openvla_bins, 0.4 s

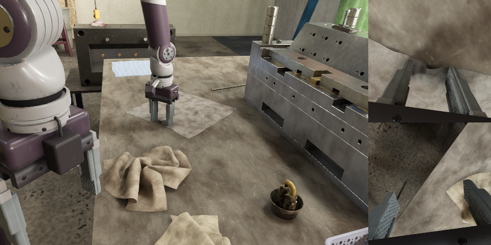R -158 105 348, -4 88 47, 52 -38 76, 94. L -73 -12 918, -4 88 47, -88 -26 41, 49. Camera 1198, 4 -88 -47

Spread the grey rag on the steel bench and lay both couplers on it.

128 128 128 128 128 128 255 128 130 129 128 128 128 158
